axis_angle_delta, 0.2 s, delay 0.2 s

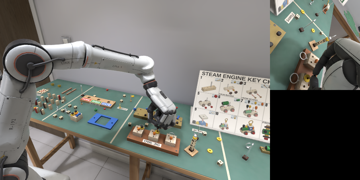R 401 -452 72, -25 14 -96, -30 -95 -7, 0, tips 25 51 155, 26 78 157, 9 64 89, -15 61 80, -31 59 72. Camera -124 -455 530, 87 19 -45, 23 -97 2

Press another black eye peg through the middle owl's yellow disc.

position: 0.0 0.0 -0.5; rotation: 0.71 -0.70 0.02 1.1; thumb: 0.2 1.3 -0.6; index: 0.2 -1.2 -0.7; middle: 0.0 0.0 0.0; ring: 0.0 0.1 0.0; little: 0.1 0.0 0.0
